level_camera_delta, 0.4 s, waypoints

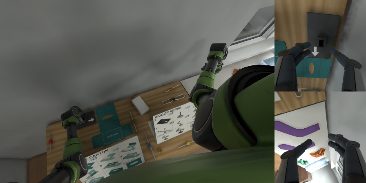R 537 741 600, 20 91 37, -24 -32 92, 42, tips 0 -30 145, 12 29 147, -12 29 147. L -448 978 324, 0 100 0, -36 0 93, 51, tips 0 35 146, 12 -33 146, -12 -33 146. Base. Camera 1829, 0 87 50, 100 0 0

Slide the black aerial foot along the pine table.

R500500500500500500501t500500500i500500500m500500500 L494531502500500500499t500499500i500501500m500501500
